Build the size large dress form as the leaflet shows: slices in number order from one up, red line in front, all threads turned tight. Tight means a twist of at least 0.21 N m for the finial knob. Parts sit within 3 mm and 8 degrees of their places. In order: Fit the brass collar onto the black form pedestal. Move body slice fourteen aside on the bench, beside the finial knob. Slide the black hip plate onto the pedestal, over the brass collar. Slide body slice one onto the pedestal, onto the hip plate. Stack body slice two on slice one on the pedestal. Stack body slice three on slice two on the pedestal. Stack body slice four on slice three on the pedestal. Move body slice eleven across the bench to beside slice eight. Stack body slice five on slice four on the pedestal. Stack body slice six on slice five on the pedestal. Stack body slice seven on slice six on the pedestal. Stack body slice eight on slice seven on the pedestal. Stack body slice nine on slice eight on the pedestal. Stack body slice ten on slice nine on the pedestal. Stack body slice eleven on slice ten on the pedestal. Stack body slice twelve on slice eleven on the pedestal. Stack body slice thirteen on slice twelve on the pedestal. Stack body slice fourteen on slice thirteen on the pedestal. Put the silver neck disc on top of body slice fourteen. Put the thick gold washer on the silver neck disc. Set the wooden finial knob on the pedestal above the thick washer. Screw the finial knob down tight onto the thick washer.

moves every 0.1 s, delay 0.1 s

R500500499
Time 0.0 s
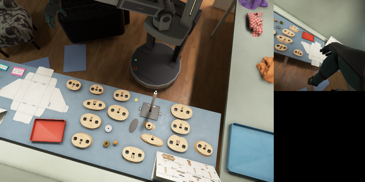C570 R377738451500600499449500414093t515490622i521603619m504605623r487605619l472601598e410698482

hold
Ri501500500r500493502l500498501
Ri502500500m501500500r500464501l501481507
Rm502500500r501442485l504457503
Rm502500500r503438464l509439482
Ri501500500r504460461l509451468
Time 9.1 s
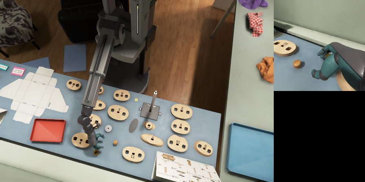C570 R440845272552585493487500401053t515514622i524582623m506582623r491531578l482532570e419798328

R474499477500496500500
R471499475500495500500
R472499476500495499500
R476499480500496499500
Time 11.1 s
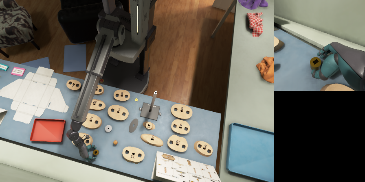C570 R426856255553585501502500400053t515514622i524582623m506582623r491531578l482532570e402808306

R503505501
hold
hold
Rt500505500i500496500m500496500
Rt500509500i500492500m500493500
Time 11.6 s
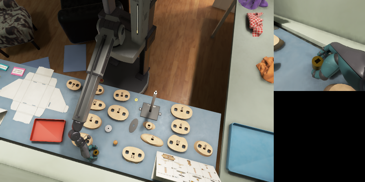C570 R427858255553585501502500400053t515514622i524582623m506582623r491531578l482532570e404810306

Rt500511500i500489500m500490500
R499500500t500508500i500489500m500489500
Rt500494500i500489500m500489500
Rt500501498i500497500m500497499r500500499
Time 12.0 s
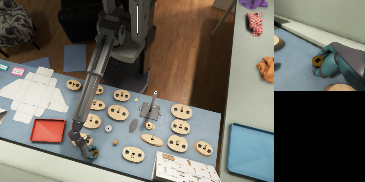C570 R427858255553585501502500400036t515521623i524572623m506572623r491531578l482532570e404810306

Rt502522493i498491498m500491496r500499497l501500497
Rt504540483i498488496m500487493r500499496l502499496
Rt503531489i498490497m500489495r500499496
Rt503532488i498483496m499483494r500499496l502499496
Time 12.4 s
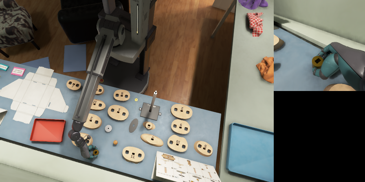C570 R427858255553585501502500400033t515522621i523570623m506569622r491530576l482532568e404810305

Rt503529490i498481496r500499496l501499496
Rr500499496l501499496
Rt504532487i498481495m500481493r500499496l501499496
R499497500t504535486i498480495m500481493r500499496l501500497
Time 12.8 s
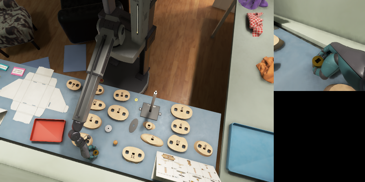C570 R427858255553585501502500400032t515522621i524569623m505569623r492529572l483530563e404810305

R499493500r500499496
R499487501t504537484m500480492r500499496l500501498
R499480501t505541481i497478494m500478491r500499496
R503471502500502500500t506543479i496477493m499477490r500500496l500501498
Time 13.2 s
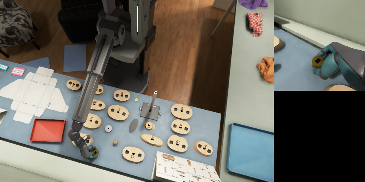C570 R427855255553585501502500400032t515522622i525569623m506569623r492528569l484530559e404808306

R510462505500506500500
R520460512500511499500
R531464519500514499500
R538469523500516500500r500501498
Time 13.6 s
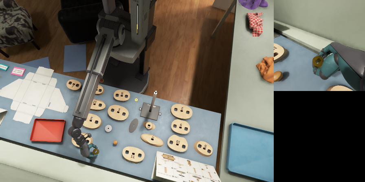C570 R432841257553585496493500400032t514522622i523569623m505569623r492528566l483531557e410795311

R541471525499517500500
R540472527499517500500
R538472528500517500500
R538471529500518499500
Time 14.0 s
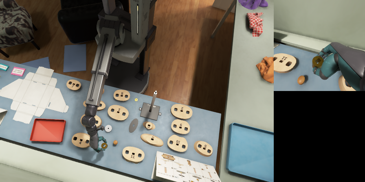C570 R449829267550585483468500405032t515522622i523569623m505569623r492529565l483531557e432785328

R537471530500518499500
R535469530500518500500
R533468531500517500500
R532467531500517500500
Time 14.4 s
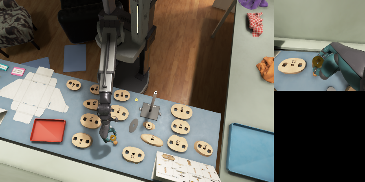C570 R465816280544585470444500417032t515522622i523569623m505569623r492529565l483531557e454774345

R531467531501517499500
R530466531501516499500
R529465531500515500500
R527465531500514500500
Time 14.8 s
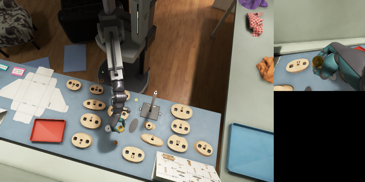C570 R478802293535585460425500434032t515522622i523569623m505568623r492529565l483531557e473762359

R525464531501513500500
R525463532501512500500
R524463531501511500500
R523463531501510499500
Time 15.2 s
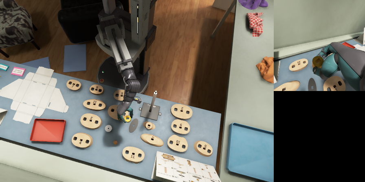C570 R489786307526584453414499450032t515522622i523569623m505568623r492529565l483531557e489750370

R522463531501509499500
R522463532501508500500
R522463532501507500500
R522464533501506500500
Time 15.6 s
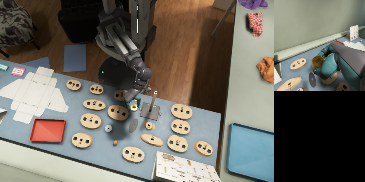C570 R499770321520584450407499462032t515522622i523569623m505568623r492529565l483531557e501737380

R523465533501505500500
R525466533501504500500
R528469534502503500500
R531476531502503499500
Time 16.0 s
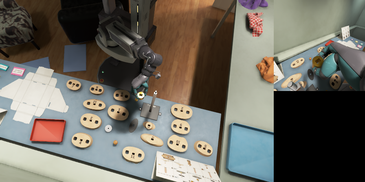C570 R509755336516584448405499470032t515522622i523569623m505568623r492529565l483531557e511725391

R534483524
R531488514501501500500
R521487504
R511489497
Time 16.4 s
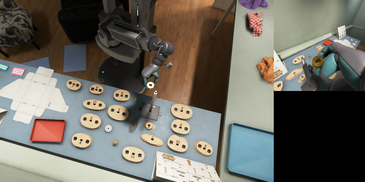C570 R523747347514584448404500473032t515522622i523569623m505568623r492529565l483531557e524718398

R503494497
R500497499t505542480i498476493r500500498
hold
hold
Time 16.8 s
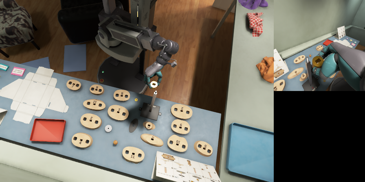C570 R526744346514585449404500473032t515522622i523569623m505568623r492529565l483531557e527715397

hold
R498491499
R498482498501500500500
R500474494502500501500
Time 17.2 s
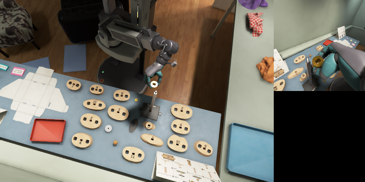C570 R526743346514585449404500473032t514522622i524568623m505569623r492529564l483531557e527714397

R502472488502500502500
R504481480
R505494475501500500500
R503503481
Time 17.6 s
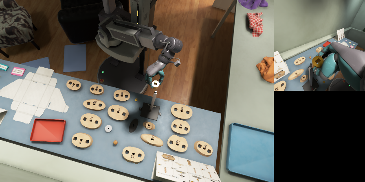C570 R528733341512586451404499473032t514522622i524568623m505569623r492529564l483531557e530705391

R501507491
R499509498
R498512500
R498515500
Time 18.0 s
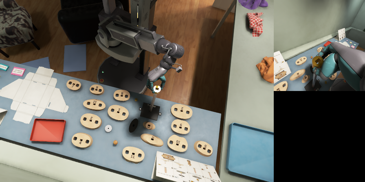C570 R529736336513587452404499473032t514522622i524568623m505569623r492529564l483531557e532707386

R498516500
R498511500t506543480i496476492
R498504500
hold
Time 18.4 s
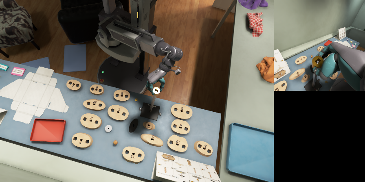C570 R529743336513587452404499473032t514522622i524568623m505569623r492529564l483531557e531712387

hold
hold
hold
R498502499
R497505498
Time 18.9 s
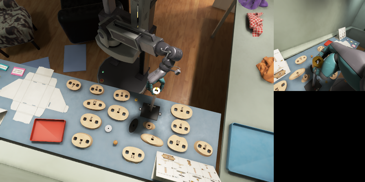C570 R529743336513587452404499473032t514522622i523568623m505568623r492529564l483531557e531713387

R498506498
R498506499
hold
hold
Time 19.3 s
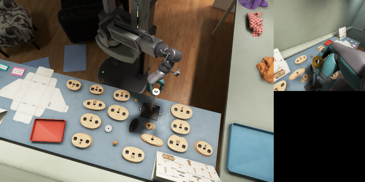C570 R529746336513587452404499473032t514522622i523568623m505568623r492529564l483531557e531715386

hold
R498507500
R498518500
R499531500
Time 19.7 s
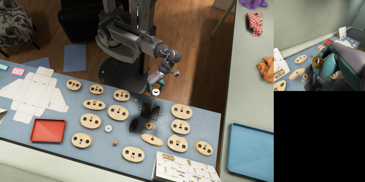C570 R529749336513587452404499473032t514522622i523568623m505568623r492529564l483531557e531716386

R499542500500499500500
R499550500
R499553500500500500500
R499553500
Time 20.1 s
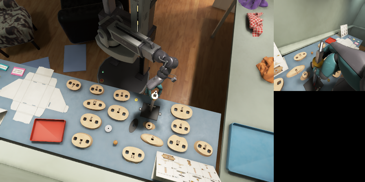C570 R529768336513586451404499472032t514522622i523568623m505568623r492529564l483531557e530731387

R499554500
R498553500
R499554500
R499553500
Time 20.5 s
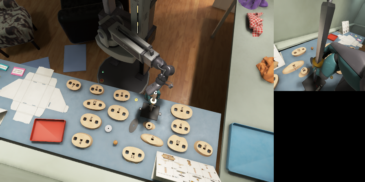C570 R529792336512586451404499473032t514522622i523568623m504568623r492529564l483531557e530751388

R499553500
R499554500
R499553500
R499553500
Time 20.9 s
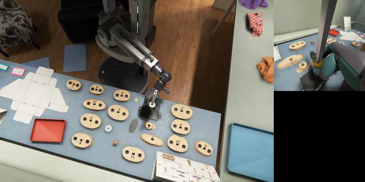C570 R529816336512586451404499473032t514522622i523568623m504568623r492529564l483531557e529771388

R499554499
R499552499
R499549500
R499543500
